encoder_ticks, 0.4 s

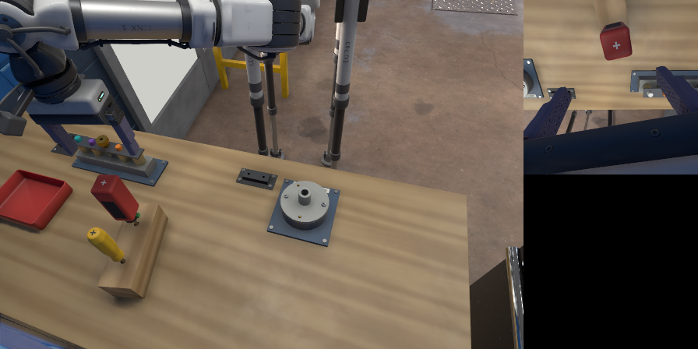R joints -5 120 86 60 66 107 -62, 756 -281 291, 1 0 -100, 5 -100 1, 104. Torso joints 589. Base. Camera 1073 79 681, -57 -16 -80, -14 99 -10
1986,3409,3022,2729,2799,3268,1343,104,589,0,0,2048

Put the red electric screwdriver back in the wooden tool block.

1986,3409,3022,2727,2799,3270,1345,110,589,0,0,2048
